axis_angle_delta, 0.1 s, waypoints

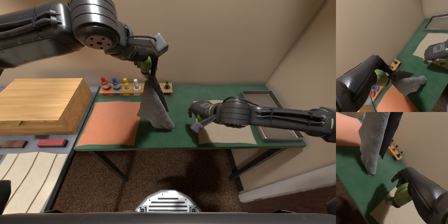R 414 -111 77, 7 3 -100, 90 42 8, 33, tips 15 14 124, 15 79 125, 6 44 74, -10 40 66, -22 39 59. L 440 53 275, 5 -2 -100, -91 41 -5, 0, tips 6 -48 122, 19 -44 123, 6 -45 62, -10 -43 56, -22 -42 51. Base. Head 0 52. Camera 98 0 545, 62 0 -79, 0 -100 0

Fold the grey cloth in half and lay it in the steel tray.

right position: 0.0 0.0 0.0; gripper: 3.3; thumb: 0.0 0.1 0.0; index: 0.0 0.0 0.0; middle: 0.0 0.0 -0.1; ring: 0.0 0.0 0.0; little: 0.0 0.0 0.0
left position: 0.0 0.0 0.0; rotation: 0.05 -0.36 -0.93 0.7; thumb: 1.0 -0.7 -0.2; index: 0.1 0.8 -0.4; middle: 0.0 0.0 0.1; ring: 0.0 0.0 0.0; little: 0.0 0.0 0.0
base: 0.0 0.0 0.0
head: -0.9 -0.7
